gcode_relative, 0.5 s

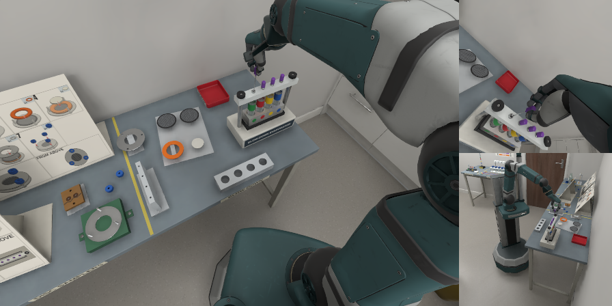R 533 244 1078, 12 -8 -99, 81 59 5, 6, tips 14 35 124, 24 56 125, 6 57 125. Base. Camera 7 190 1462, 51 13 -85, 25 -97 0

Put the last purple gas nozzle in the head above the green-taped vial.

G91 G1 X-0.1 Y1.4 Z-12.8 A0.0 B0.0 C0.0 S0.0
